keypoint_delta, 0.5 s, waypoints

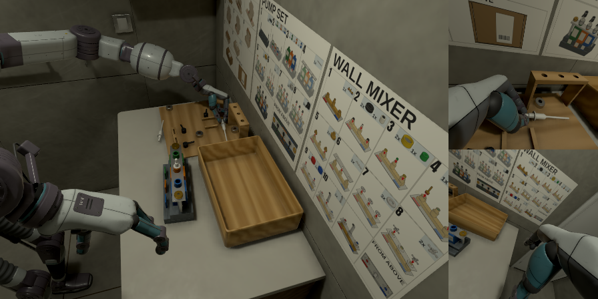R -183 501 264, 1 100 0, 99 -1 12, 119, tips 21 -14 152, 30 130 154, 6 130 154. L 7 796 1044, 17 76 -62, -94 -7 -34, 0, tips 21 -48 152, 24 -70 155, 9 -54 82. Camera 1711, 2 69 72, 100 -2 0

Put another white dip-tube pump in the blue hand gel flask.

R500500500t500500500i500500500m500500500 L496408503501501501501500501t503483494i503517494m500498497
